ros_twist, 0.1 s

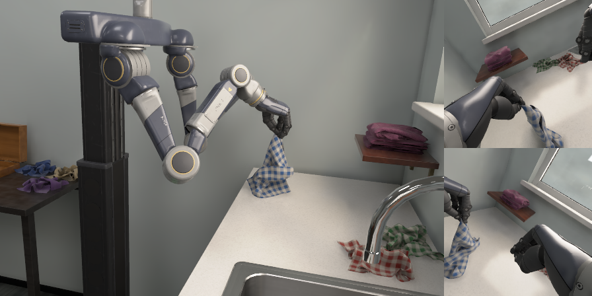R 479 29 1183, 12 27 -95, 92 32 21, 0, tips 13 45 119, 24 49 125, 3 49 125, -12 51 121, -28 53 109. L 464 217 1147, 18 -28 -94, -98 -2 -18, 0, tips 10 -47 122, 22 -47 125, 2 -54 129, -13 -47 122, -27 -49 109. Base. Camera 596 -1188 1442, -23 94 -25, 97 25 5

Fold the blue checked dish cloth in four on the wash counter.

right_twist: {linear: {x: -0.033, y: -0.028, z: 0.010}, angular: {x: 0.08, y: 0.02, z: -0.10}}
right_gripper: {position: 0.000}
right_thumb: {thumb_x: 0.000, thumb_y: 0.000, thumb_z: 0.000}
right_index: {index_x: 0.000, index_y: 0.000, index_z: 0.000}
right_middle: {middle_x: 0.000, middle_y: 0.000, middle_z: 0.000}
right_ring: {ring_x: 0.000, ring_y: 0.000, ring_z: 0.000}
right_little: {little_x: 0.000, little_y: 0.000, little_z: 0.000}
left_twist: {linear: {x: 0.011, y: 0.010, z: 0.097}, angular: {x: 0.25, y: -0.08, z: -0.22}}
left_gripper: {position: 0.000}
left_thumb: {thumb_x: 0.000, thumb_y: 0.000, thumb_z: 0.000}
left_index: {index_x: 0.000, index_y: 0.000, index_z: 0.000}
left_middle: {middle_x: 0.000, middle_y: 0.000, middle_z: 0.000}
left_ring: {ring_x: 0.000, ring_y: 0.000, ring_z: 0.000}
left_little: {little_x: 0.000, little_y: 0.000, little_z: 0.000}
cmd_vel: {linear: {x: 0.000, y: 0.000}, angular: {z: 0.00}}
